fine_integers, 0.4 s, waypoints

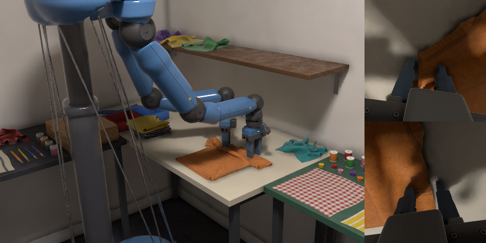R 560 -34 14, 0 0 -100, 94 34 0, 35. L 492 112 15, 0 0 -100, -50 -87 0, 35. Base. Camera -135 -1525 766, 24 91 -34, 96 -27 -5
56008,-3365,1431,-17997,-25743,-27,3493,49235,11199,1538,30326,-8152,-31,3488,0,0,0

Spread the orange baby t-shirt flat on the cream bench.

55620,-3495,1200,-18001,-25746,-41,1783,49008,10888,1099,30319,-8144,-34,1785,0,-9,-4
